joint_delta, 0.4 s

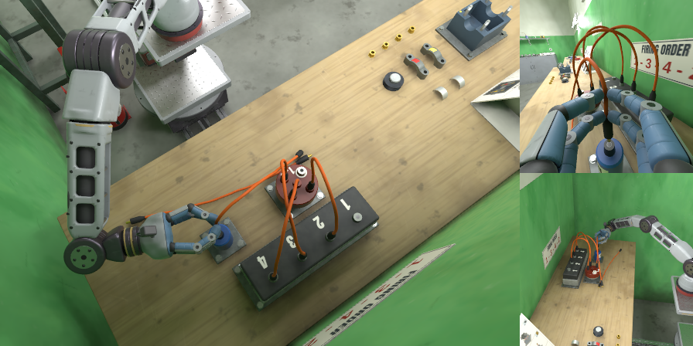R joints 40 66 52 75 102 -29, 959 -254 183, 37 92 -13, 93 -38 -3, 3, tips 18 -10 145, 18 9 145, -18 9 145, -18 -9 145. Torso joints 394. Base. Camera 1145 -248 926, -29 18 -94, 56 83 -2

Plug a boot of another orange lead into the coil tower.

R506545477559542505497t500521489i500471483m500471482r500528483 B500500500
